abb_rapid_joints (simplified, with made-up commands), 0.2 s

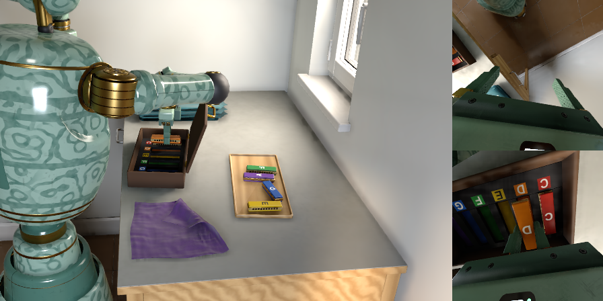R joints 90 17 -101 89 -126 91 -79, 487 -46 830, 0 1 -100, 81 59 0, 26. L joints -14 119 25 124 138 -90 69, 392 339 1033, 0 0 -100, 0 100 0, 110. Torso joints 288. Base. Camera -700 -1081 1617, 74 49 -47, 57 -82 4
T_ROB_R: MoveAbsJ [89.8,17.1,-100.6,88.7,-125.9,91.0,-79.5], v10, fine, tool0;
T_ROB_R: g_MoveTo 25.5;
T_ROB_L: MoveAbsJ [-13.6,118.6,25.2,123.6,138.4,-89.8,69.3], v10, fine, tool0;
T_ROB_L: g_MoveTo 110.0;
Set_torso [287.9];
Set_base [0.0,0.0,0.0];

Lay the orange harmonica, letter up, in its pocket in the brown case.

T_ROB_R: MoveAbsJ [87.5,16.7,-100.7,86.9,-127.2,89.5,-79.6], v80, fine, tool0;
T_ROB_R: g_MoveTo 0.0;
T_ROB_L: MoveAbsJ [-14.2,118.6,25.2,123.5,138.1,-89.5,69.1], v20, fine, tool0;
Set_torso [289.3];
Set_base [0.1,-0.1,0.0];
